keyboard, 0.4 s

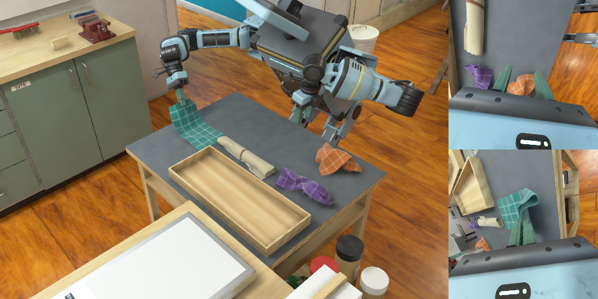R -225 947 1520, 18 78 -60, -52 60 61, 3. L 226 879 1286, -11 99 13, 77 0 64, 46. Base. Camera 1890, -4 62 79, 100 6 0

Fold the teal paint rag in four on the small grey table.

R> d17 r12 s21 i9 j8 z2
